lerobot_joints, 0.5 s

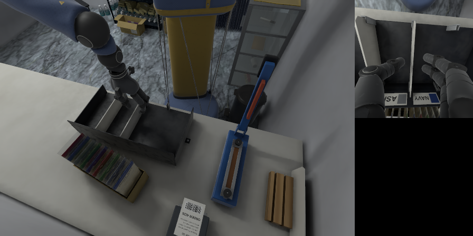R joints 99 55 -121 128 -65 -11 89, 560 -290 129, 4 6 -100, 34 94 7, 43, tips 0 -34 176, 15 32 178, -15 32 178. Torso joints 831. Base. Camera 1030 -84 756, -54 -3 -84, 2 100 -5
{"j1.pos": 98.6, "j2.pos": 55.5, "j3.pos": -120.5, "j4.pos": 128.4, "j5.pos": -64.6, "j6.pos": -11.3, "j7.pos": 89.2, "grip.pos": 28, "thumb_x.pos": 0.0, "thumb_y.pos": -33.6, "thumb_z.pos": 176.4, "index_x.pos": 15.2, "index_y.pos": 31.8, "index_z.pos": 177.8, "middle_x.pos": -15.2, "middle_y.pos": 31.8, "middle_z.pos": 178.2, "t1.pos": 831.0, "forward.pos": 0.0, "left.pos": 0.0, "turn_left.pos": 0.0}

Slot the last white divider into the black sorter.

{"j1.pos": 101.8, "j2.pos": 46.1, "j3.pos": -117.0, "j4.pos": 125.5, "j5.pos": -66.8, "j6.pos": -5.1, "j7.pos": 96.6, "grip.pos": 29, "thumb_x.pos": 0.0, "thumb_y.pos": -34.5, "thumb_z.pos": 176.3, "index_x.pos": 15.2, "index_y.pos": 32.0, "index_z.pos": 177.8, "middle_x.pos": -15.2, "middle_y.pos": 32.5, "middle_z.pos": 178.1, "t1.pos": 829.2, "forward.pos": -0.1, "left.pos": 0.1, "turn_left.pos": 0.0}
